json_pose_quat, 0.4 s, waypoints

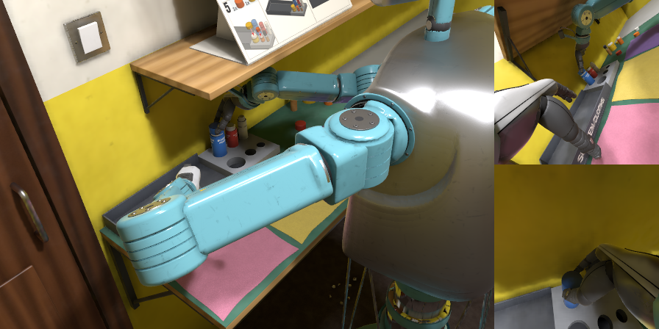R 633 -3 125, 33 50 -80, 78 -63 -8, 21, tips 15 21 124, 15 70 125, 6 45 63. L 459 244 117, 27 -26 -93, -68 63 -37, 96, tips 15 12 123, 21 -106 124, 4 -106 125. Base. Camera -217 738 813, 57 -57 -60, -75 -66 -9
{"right": {"position": [0.633, -0.003, 0.125], "rotation": [0.168, -0.861, -0.398, -0.269], "gripper": 0.021, "thumb": [0.015, 0.021, 0.124], "index": [0.015, 0.070, 0.125], "middle": [0.006, 0.045, 0.063]}, "left": {"position": [0.459, 0.244, 0.117], "rotation": [0.075, -0.391, 0.900, -0.175], "gripper": 0.096, "thumb": [0.015, 0.012, 0.123], "index": [0.021, -0.106, 0.124], "middle": [0.004, -0.106, 0.125]}, "base": [0.000, 0.000, 0.000]}

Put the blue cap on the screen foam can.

{"right": {"position": [0.633, -0.003, 0.118], "gripper": 0.006, "thumb": [0.017, 0.047, 0.117], "index": [0.019, 0.045, 0.117]}}
